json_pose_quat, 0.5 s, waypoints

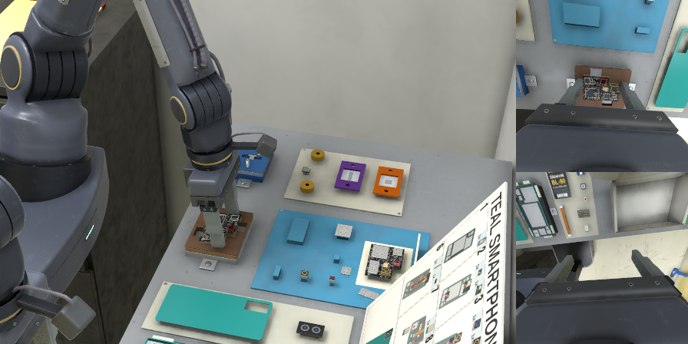R 348 -394 229, 0 0 -100, 0 -100 0, 110. L 385 119 32, 14 -1 -99, 3 -100 1, 71. Base. Camera 711 -809 879, -22 76 -60, 96 28 0
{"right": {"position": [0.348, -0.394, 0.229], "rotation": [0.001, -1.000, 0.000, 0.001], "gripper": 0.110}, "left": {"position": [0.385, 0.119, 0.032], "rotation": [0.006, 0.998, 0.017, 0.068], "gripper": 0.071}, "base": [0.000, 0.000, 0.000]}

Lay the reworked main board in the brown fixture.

{"left": {"position": [0.381, 0.119, 0.030], "rotation": [-0.001, 0.998, 0.015, 0.057], "gripper": 0.086}}
